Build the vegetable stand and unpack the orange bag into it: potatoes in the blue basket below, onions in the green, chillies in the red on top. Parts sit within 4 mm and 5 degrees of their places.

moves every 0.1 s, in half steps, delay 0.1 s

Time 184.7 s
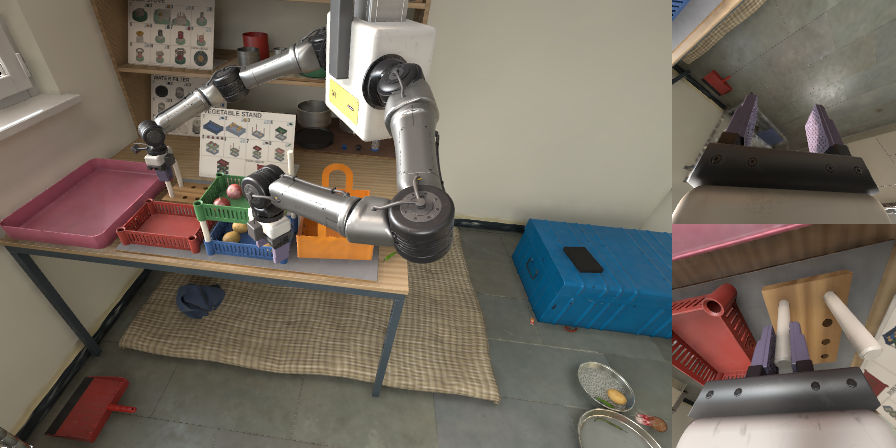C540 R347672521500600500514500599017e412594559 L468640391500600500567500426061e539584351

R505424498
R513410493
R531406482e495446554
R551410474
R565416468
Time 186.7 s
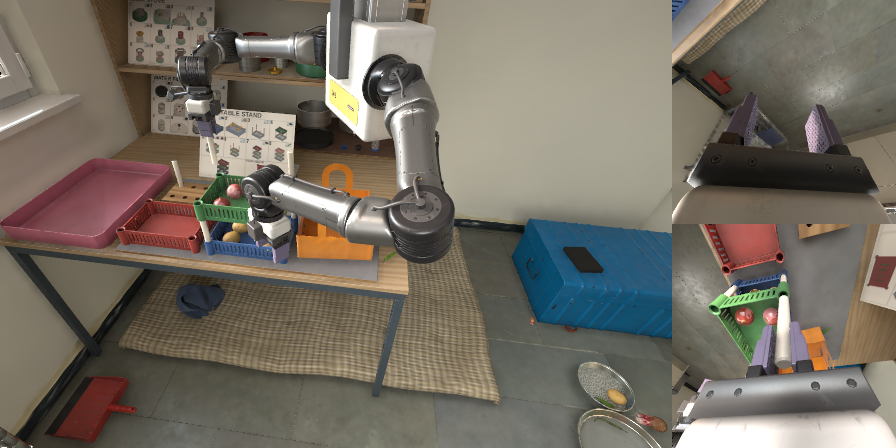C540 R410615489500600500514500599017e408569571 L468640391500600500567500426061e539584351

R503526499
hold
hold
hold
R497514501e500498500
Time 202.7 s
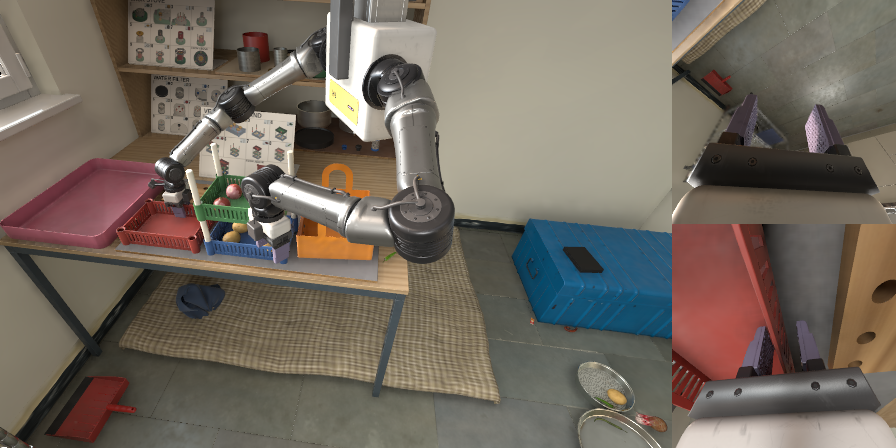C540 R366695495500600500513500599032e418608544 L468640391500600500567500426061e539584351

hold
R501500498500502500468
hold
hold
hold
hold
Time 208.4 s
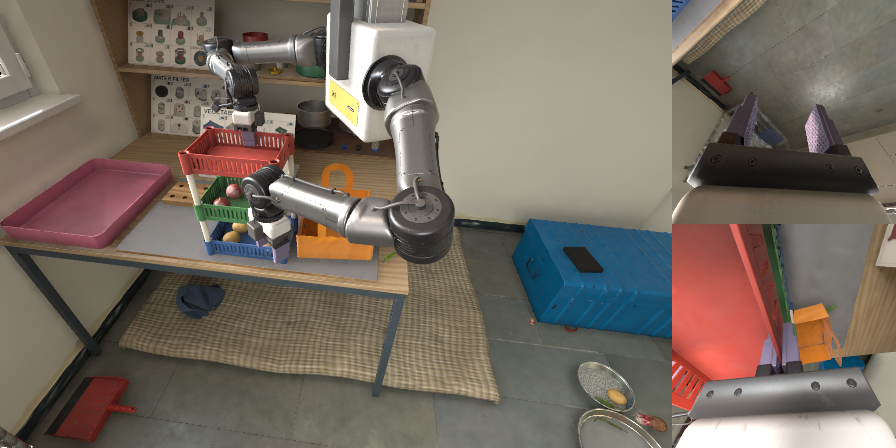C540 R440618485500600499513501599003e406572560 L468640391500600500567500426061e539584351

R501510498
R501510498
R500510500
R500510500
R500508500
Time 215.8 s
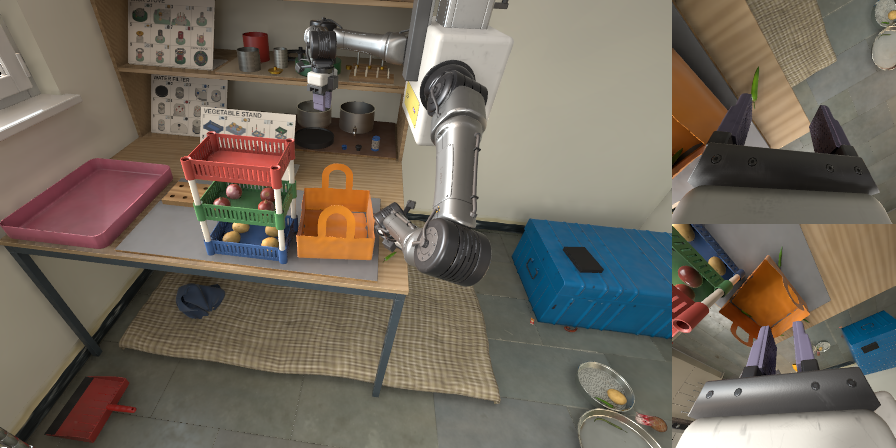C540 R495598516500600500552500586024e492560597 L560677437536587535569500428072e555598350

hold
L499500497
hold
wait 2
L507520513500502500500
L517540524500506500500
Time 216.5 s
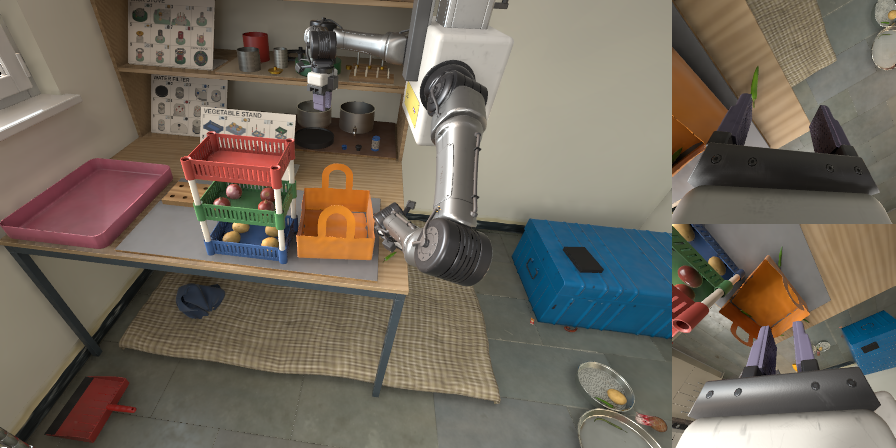C540 R495598516500600500552500586024e492560597 L560678437536587534569500428072e554599351

L529560532
L531568531
L529564523
L518550518
L495530511
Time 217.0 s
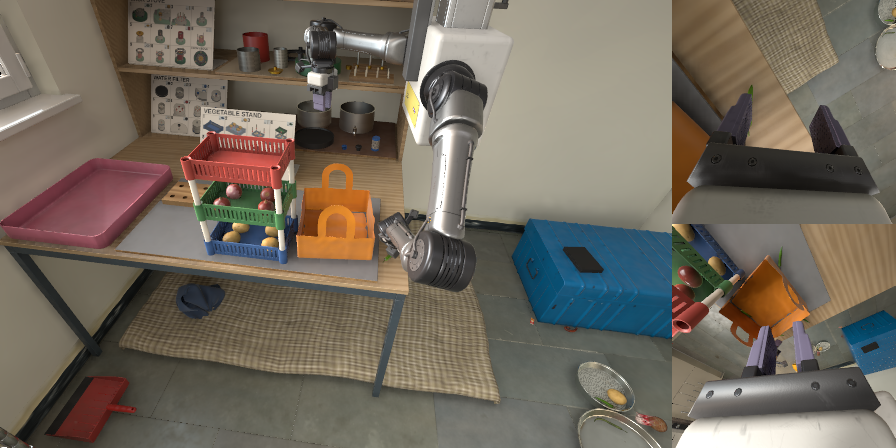C540 R495598516500600500552500586024e492560597 L567694444537586534567500426072e555613358

L472512506
L458504503
L461504503
L480508504
L497514505
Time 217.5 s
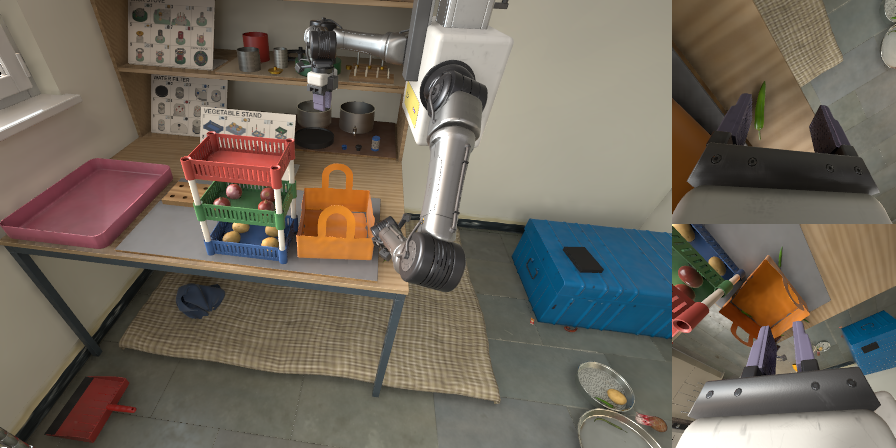C540 R495598516500600500552500586024e492560597 L560696446537587534568500426072e551615360

L506516505
L506512505
L504506502
hold
hold
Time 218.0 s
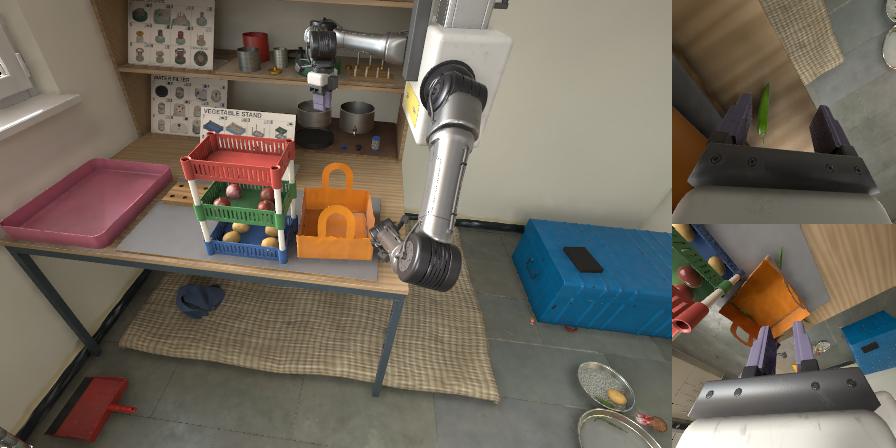C540 R495598516500600500552500586024e492560597 L561699447537587534567500426072e551617362

hold
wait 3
L500500500500500500460
L500500500500500500460
L500500500500500500460
hold
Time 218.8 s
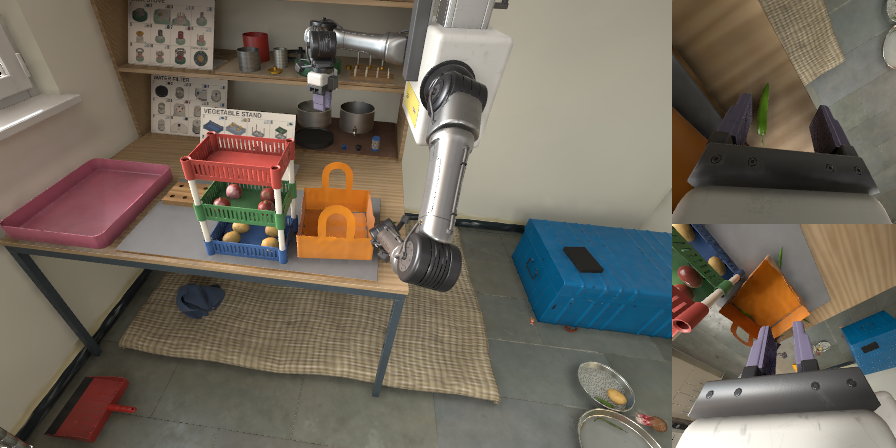C540 R495598516500600500552500586024e492560597 L561699447537587534567500426068e551617361

L500500500500500500460
L500500500500500500460
L500500500500500500462
hold
hold
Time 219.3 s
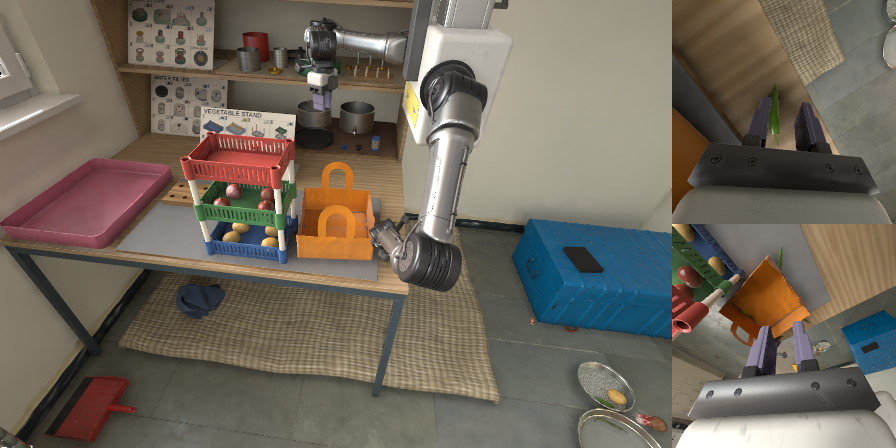C540 R495598516500600500552500586024e492560597 L561699447537587534567500426023e551617361

hold
hold
hold
L500500500500500500497
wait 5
L502480492
L501456485
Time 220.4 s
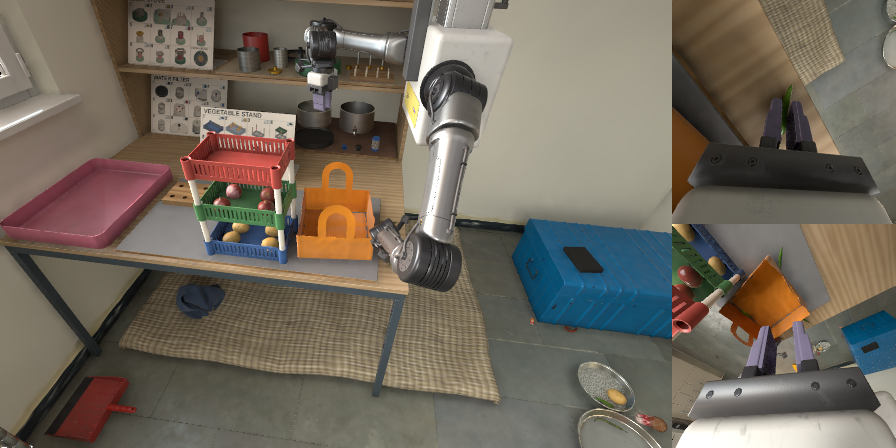C540 R495598516500600500552500586024e492561597 L561698446537587534567500426010e551616361

L495430475
L485414472500496500500
L468404479500492500500
L452404489500490500500
L440408499500488500500
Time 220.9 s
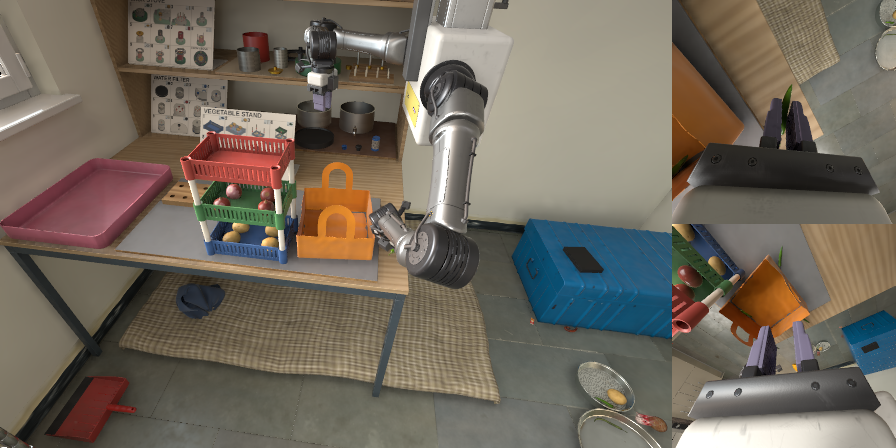C540 R495598516500600500552500586024e492561597 L553673441535587535572500430010e552601352

L434412502501486498500
L428414506503484499500
L425416507500484500500
L421418510500484500500
L420420511500484500500
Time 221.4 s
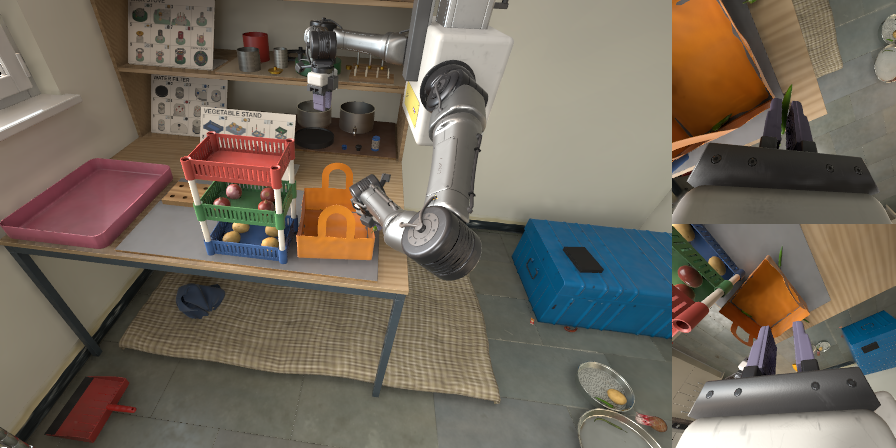C540 R495598516500600500552500586024e492561597 L536653442530587539580500440010e547591349

L419422513500484500500
L417422514501484498500
L414424515503484499500
L414426515502484501500e456482511
L413428517500484500500
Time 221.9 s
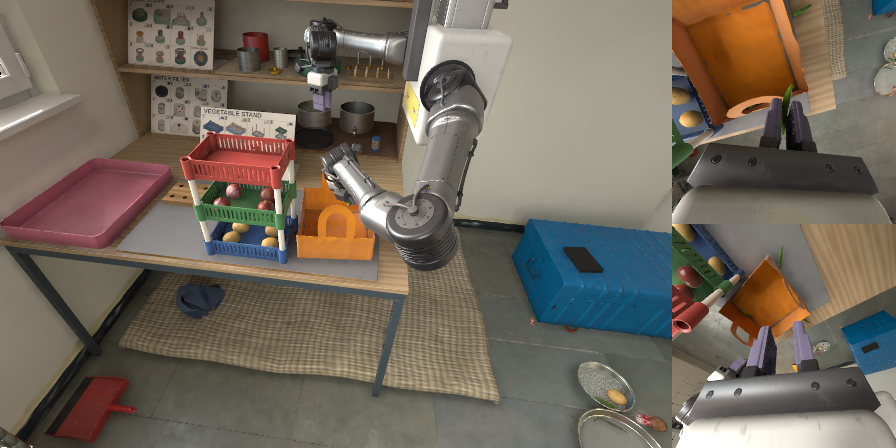C540 R495598516500600500552500586024e492560597 L515633445524587544587500452010e538586351

L413430517500484500500
L412430519500484500500
L413432517500484500500
L411434516500484500500
L409436517502484501500
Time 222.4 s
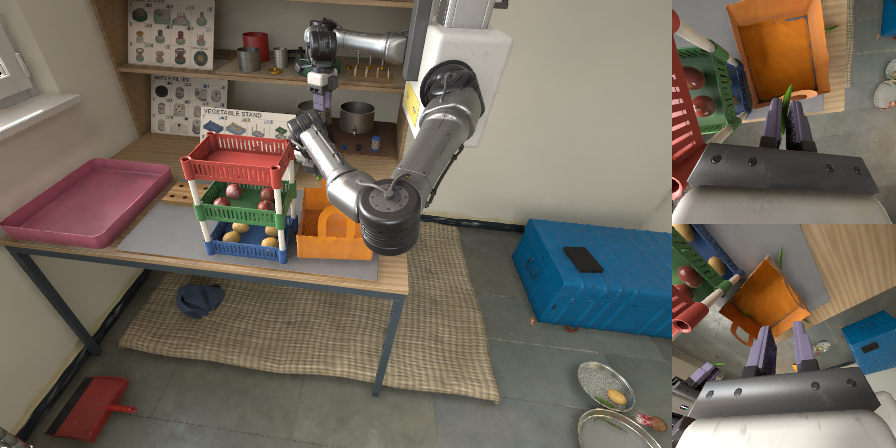C540 R495598516500600500552500586024e492560597 L490613450517587547594500466010e524584357

L406440518502484501500
L404446517500484500500e444482537
L398462516500486500500e444484539
L394478514500486500500
L392500515500486500500
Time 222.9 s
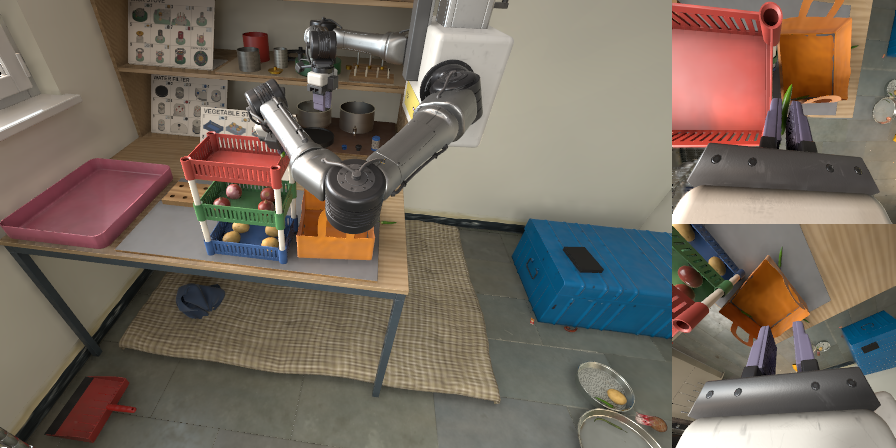C540 R495598516500600500552500586024e492560597 L466603454512586549597499478010e509581367

L393518518499488502500
L402540522499490502500
L417556527499490502500
L450568533
L480566535499496502500
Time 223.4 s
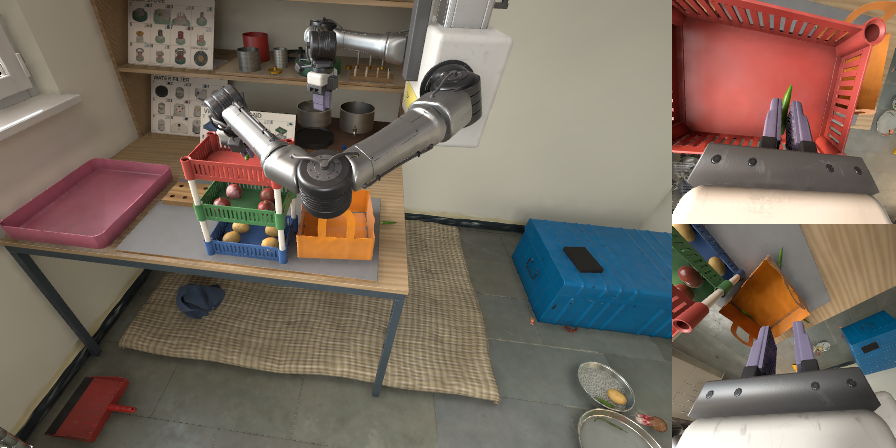C540 R494598516500600500552500586024e492560597 L443615461507587550599500486010e498586381

L496554530
L501540521
L502520510
L501508503
hold
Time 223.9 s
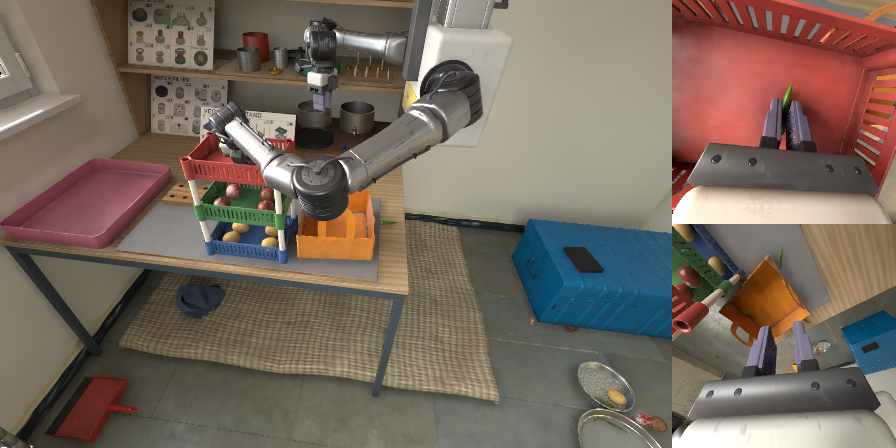C540 R495598516500600500552500586024e492560597 L443622465506587549599500487010e498590384

hold
L500500500500500500514
hold
hold
hold
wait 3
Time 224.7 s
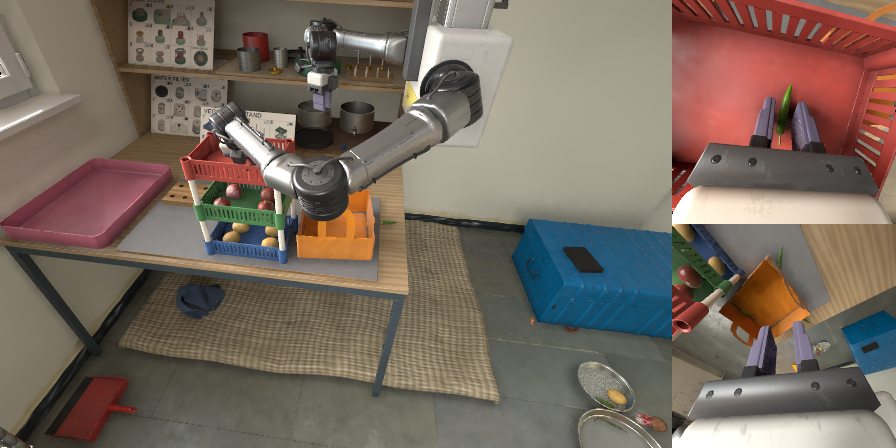C540 R495598516500600500552500586024e492560597 L443622465506587549599500487024e498590384

hold
L499486493e499486493
L498472486
L496466478487500503500
L496470476471500503500
L497478479457500505500
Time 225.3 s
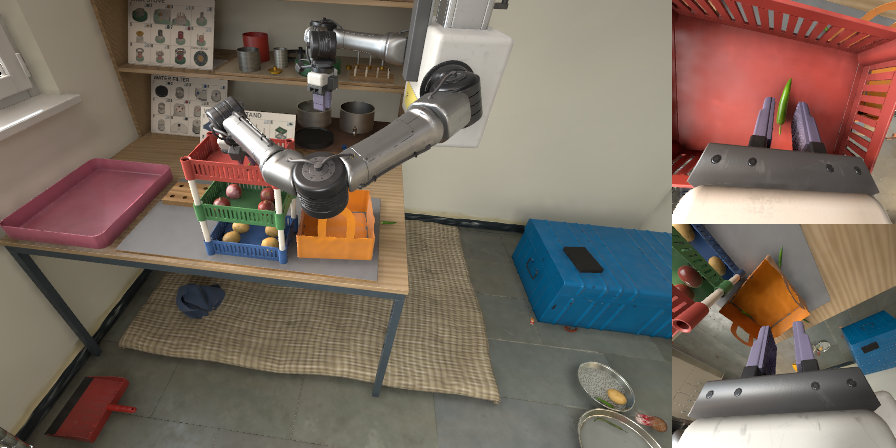C540 R495598516500600500552500586024e492561597 L443616461505590544599500487024e496584383

L497484483450500506500
L500490491445500506500
L500494500450500506500
L500496504467500503500
L499498502487500503500
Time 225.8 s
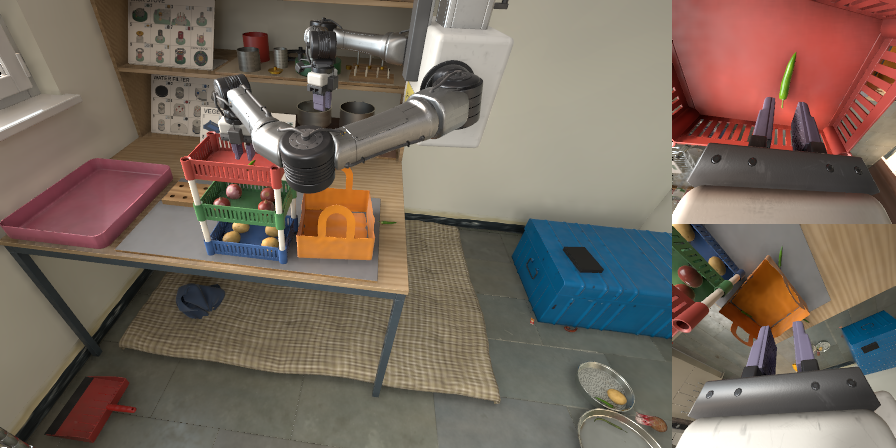C540 R495598516500600500552500586024e492561597 L442613459500600503599500487024e489575392

L501500498497500501500
hold
L500500500
R499490502e500490500 L500490500e500486500
R500474500e500474500 L500474500e500470500
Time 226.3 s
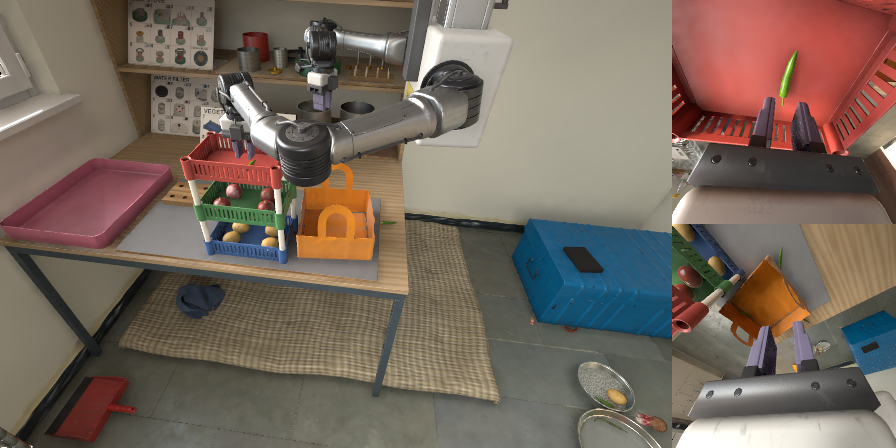C540 R495598516500600500552500586024e492560597 L442613459500600500599500487024e489574392

R500458500e500456500 L498458499e500454500
R500450500e500450500 L498450499e500450500
R500442500e500446500 L500444500e500448500
R500444500e500448500 L500444500e500450500
R500454500e500454500 L500452500e500452500
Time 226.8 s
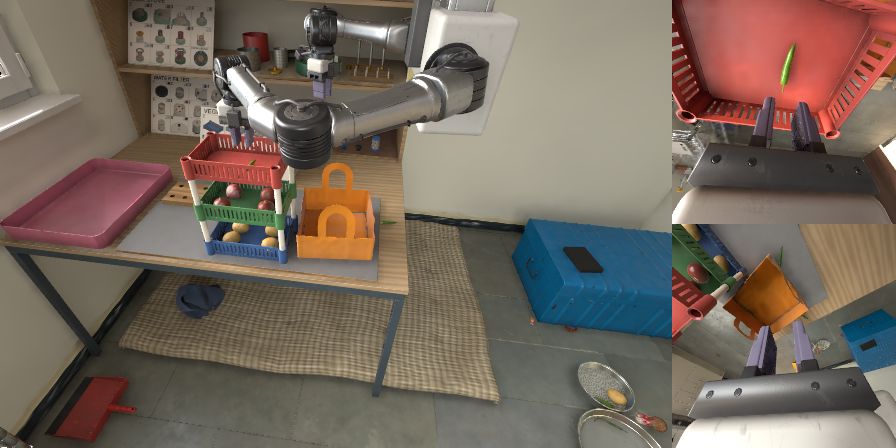C540 R495586516500600500552500586024e492547597 L442601459500600500599500487024e489561392

R500468500e500464500 L500468500e500460500
L500486500
hold
hold
hold
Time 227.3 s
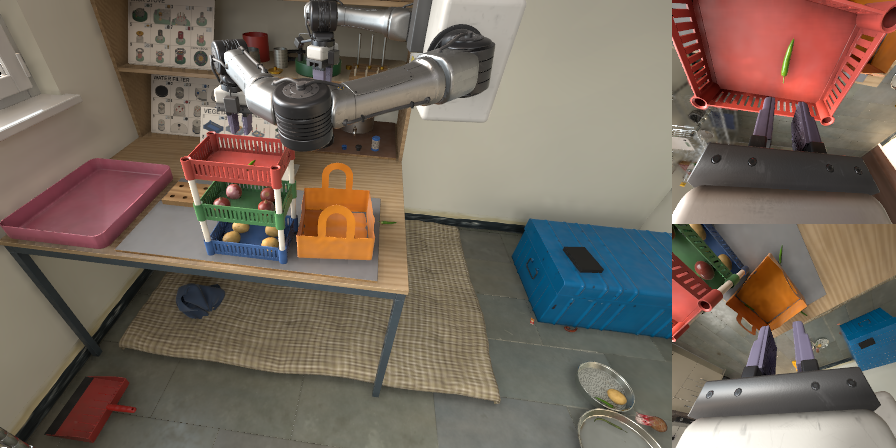C540 R495581516500600500552500586024e492543597 L442595459500600500599500487024e489556392

hold
L521504506500496500508
L546512514500490500500
L575518524500484500500
L592522531500478500500
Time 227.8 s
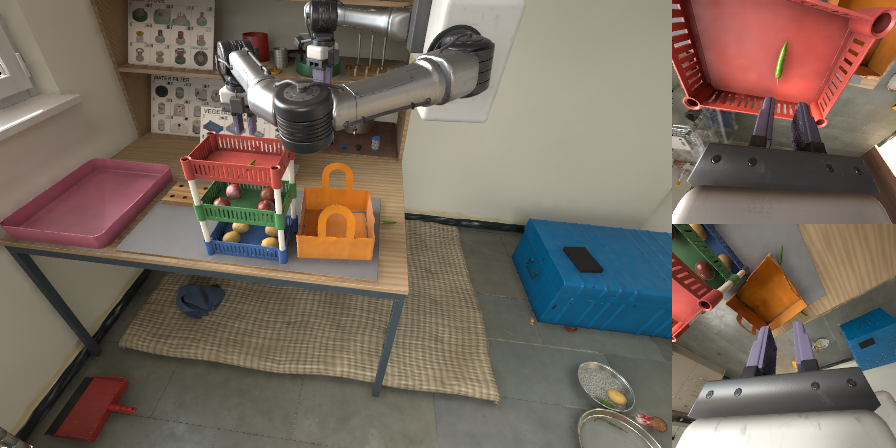C540 R495580516500600500552500586024e492543597 L448597461500600500600500492024e490558390

L604524534500472500500
L608526534501468498500
L609526533501464498500
L608526534501462498500
L606528533501460498500e500530518
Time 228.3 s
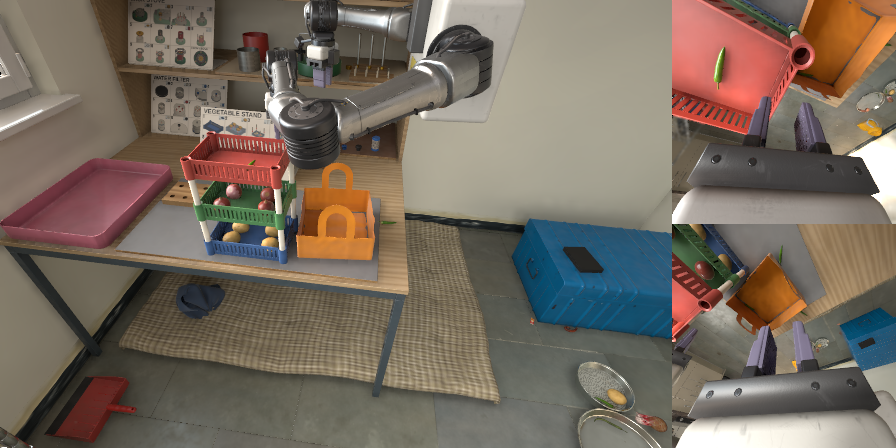C540 R495580516500600500552500586024e492543597 L476603469499600500598501519032e492566390

L604534534499456497500
L602542533499456497500
L598550532500454500500
L593560529500454500500
L589568527501452498500
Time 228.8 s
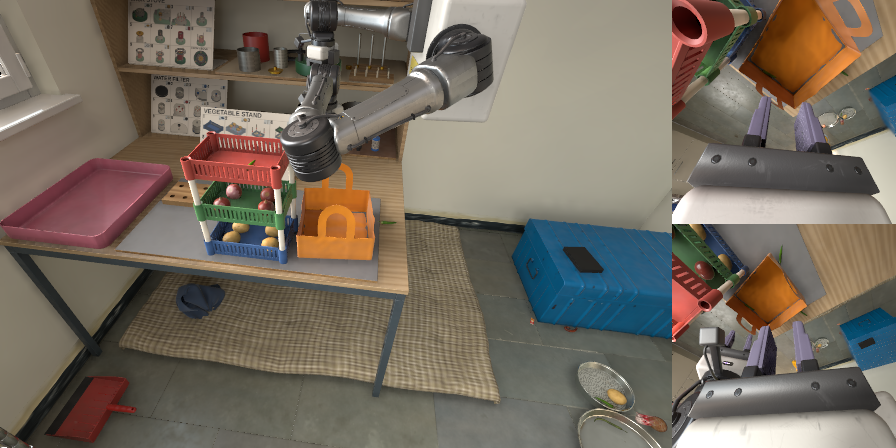C540 R495580516500600500552500586024e492542597 L502614478499600500583501556032e493579398

L583574526501452498500
L580578524500454500500
L575582524500454500500
L575584524500454500500
L573584523500456500500
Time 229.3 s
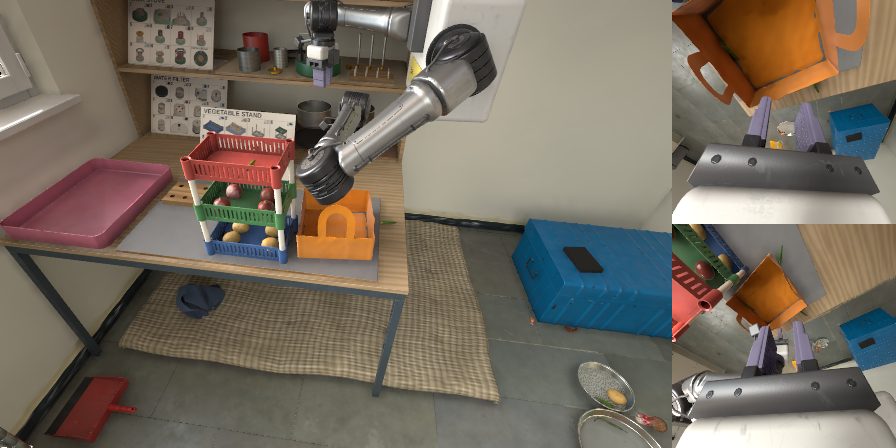C540 R495580516500600500552500586024e492542597 L523634484500600500552500585032e503601407

L573584523500458500500
L574584522500460500500e565568522
L574584522502462501500e566562520
L573582523502464501500e572558518
L573582523501466498500e573554519
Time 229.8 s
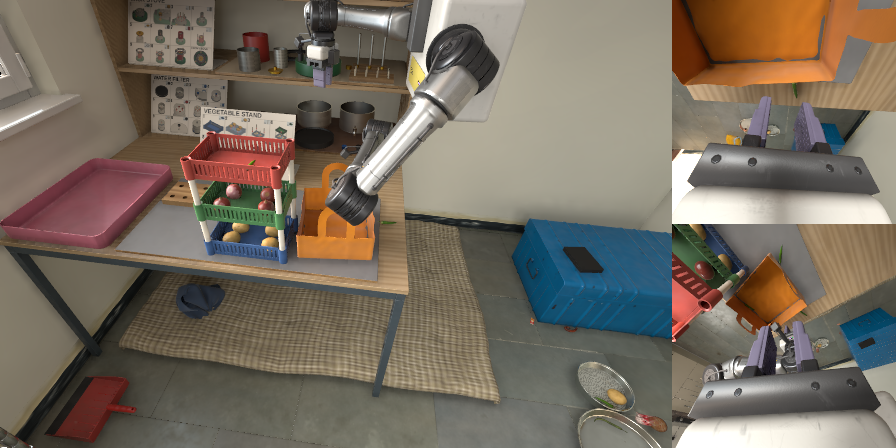C540 R495580516500600500552500586024e492542597 L542656490500600500518500598032e521619413

L570578522501472498500
L562572520500478500500
L550556516500484500500
L537542512502488501500
L520522505
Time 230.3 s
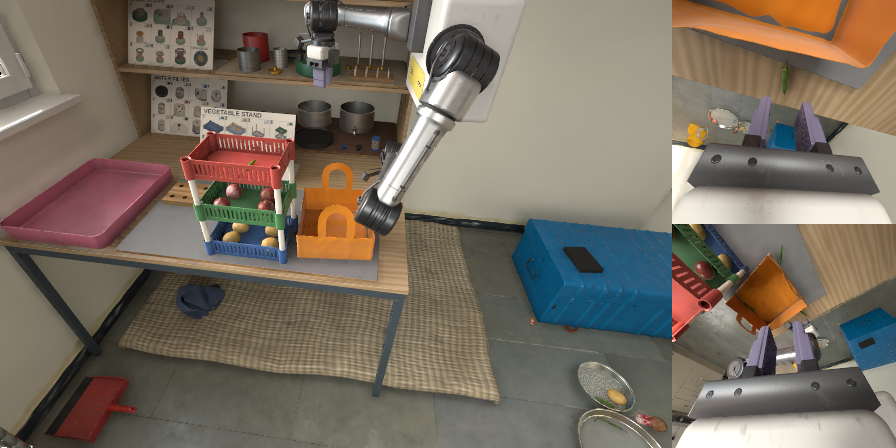C540 R495580516500600500552500586024e492542597 L558674495500600500496500600032e536629417

hold
hold
hold
hold
L498528499498494499500e503500499
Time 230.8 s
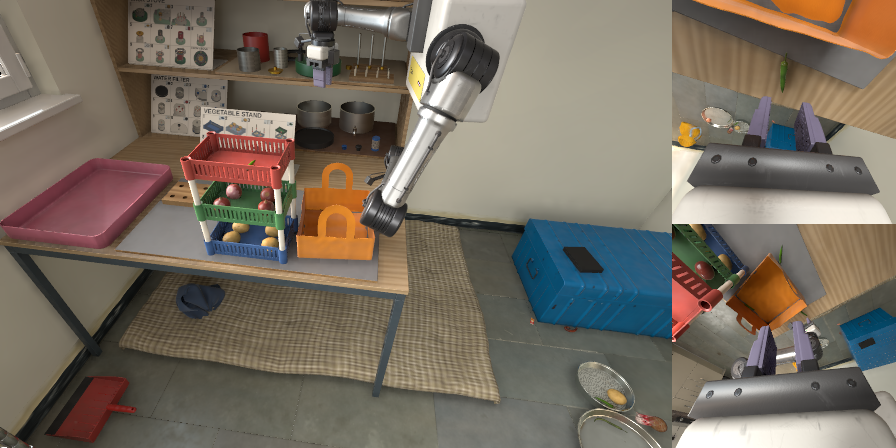C540 R495580516500600500552500586024e492542597 L560676496500600500495500600032e537629417

L496556498498488499500e510504498
L496574498500484500500e521508497
L497578496500484500500e525510499
L499572497500488500500e521508504
L500560500e514506507
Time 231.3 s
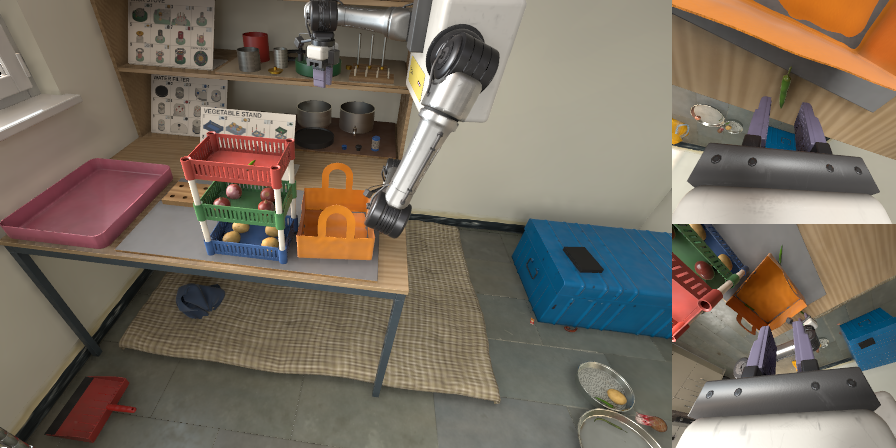C540 R495580516500600500552500586024e492542597 L559692495500600499483501599032e541631418

L500546500e510504507
L500532500
L500516500
hold
L500500500
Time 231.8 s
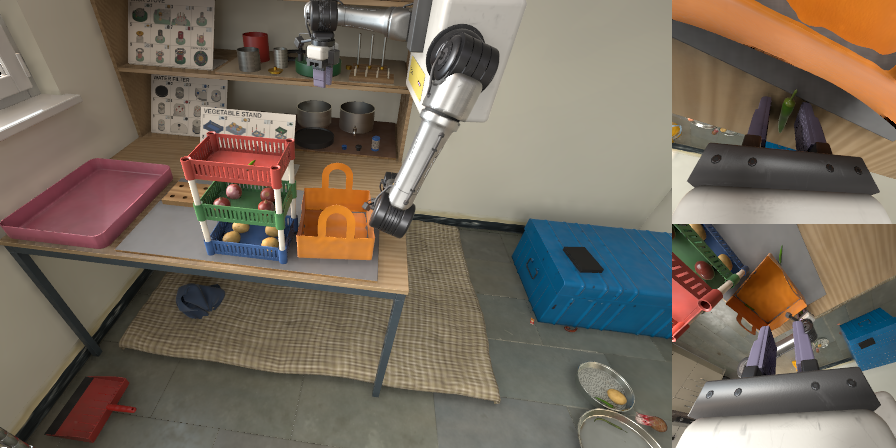C540 R495580516500600500552500586024e492542597 L559701495500600500482500598032e543632419

hold
L500500500500500500476
hold
hold
hold
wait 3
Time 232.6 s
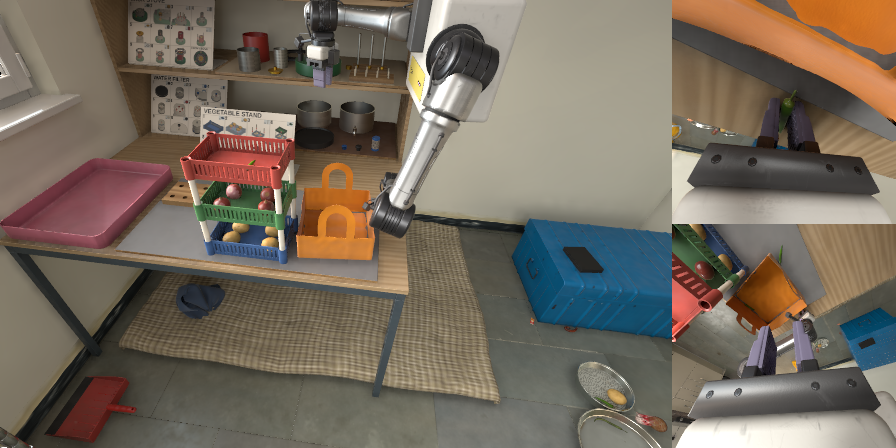C540 R495580516500600500552500586024e492542597 L559701495500600500482500598011e543632419

hold
hold
L500500500500500500497
L500500500500500500497
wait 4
L500478500
L498452499
L495424497500496500500e484492483
L490406493500490500500e481490479
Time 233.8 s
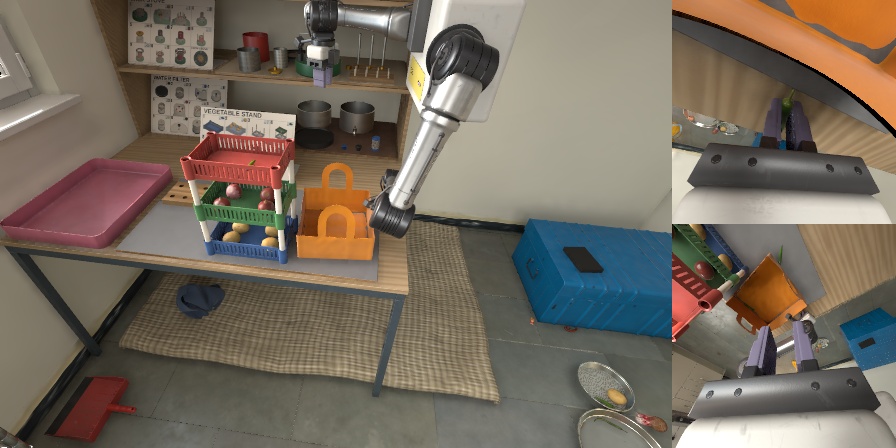C540 R495580516500600500552500586024e492542597 L559695495500600500482500598010e542631417

L479396487500482500500e483488476
L467396481500476500500e485488472
L452402476500472500500e480486472
L438410476498470499500e475482474
L429416476497470501500e473480478
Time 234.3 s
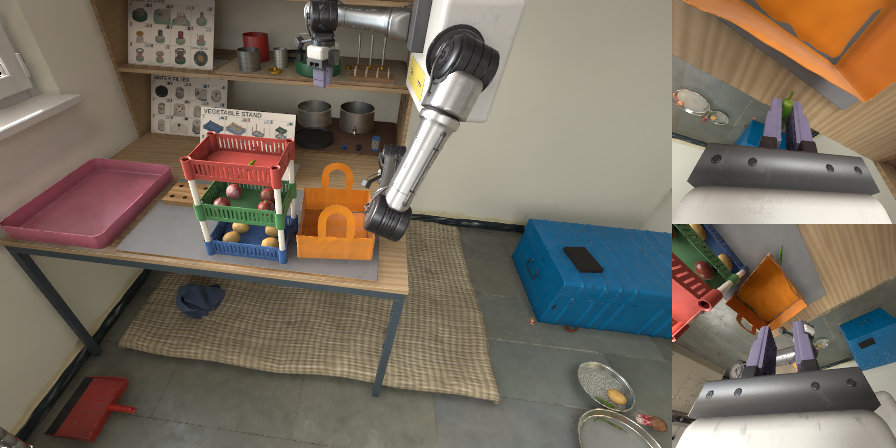C540 R495580516500600500552500586024e492542597 L549666490501600500461500592010e536627410

L423420475499470502500e471480478
L421424474500472500500e468480479
L418426472500472500500e452468480
L415426473500470500500e423446479
L414428475498470499500e404426476
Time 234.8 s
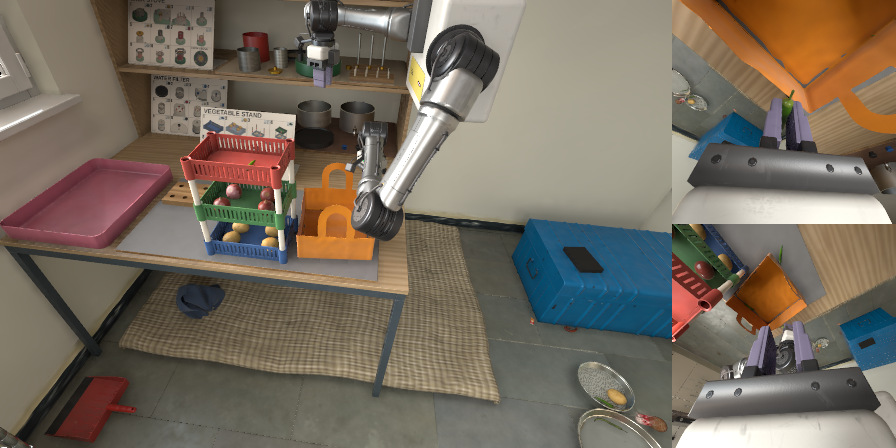C540 R495580516500600500552500586024e492543597 L531648484500600500441500581010e524619404

L414430475498472499500e412420476
L416430476500472500500e424418473
L417430474500472500500e440426472
L415430473500472500500e445422472
L414432475500470500500e455428473
